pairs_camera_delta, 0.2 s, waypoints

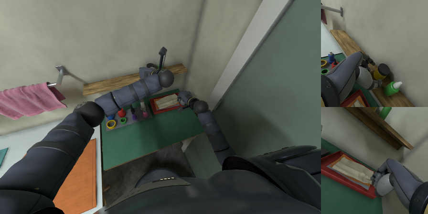R 126 -45 748, -19 25 95, -27 -94 19, 0, tips 21 44 80, 18 48 124, 6 44 74, -10 40 66, -23 39 59. L -63 -210 619, 10 -36 93, 99 9 -7, 35, tips 15 -13 124, 15 -81 125, 6 -44 74, -10 -40 66, -21 -39 59. Base. Camera 652, 0 -59 -81

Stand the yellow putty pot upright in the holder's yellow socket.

R: position x=+0 y=+1 z=+1 rotation rx=+0.6 ry=-0.1 rz=+0.0 thumb thumb_x=+1 thumb_y=+1 thumb_z=+1 index index_x=+0 index_y=-1 index_z=+0 middle middle_x=+0 middle_y=+0 middle_z=+1 ring ring_x=+0 ring_y=+0 ring_z=+1 little little_x=+0 little_y=+0 little_z=+0 | L: position x=+0 y=-8 z=+6 rotation rx=+0.0 ry=-0.4 rz=+0.4 grip=+1 thumb thumb_x=+0 thumb_y=+0 thumb_z=+0 index index_x=+0 index_y=+0 index_z=+0 middle middle_x=+0 middle_y=+0 middle_z=+0 ring ring_x=+0 ring_y=+0 ring_z=-1 little little_x=-1 little_y=-1 little_z=-1 | base forward=+0 left=+0 turn_left=-0.1
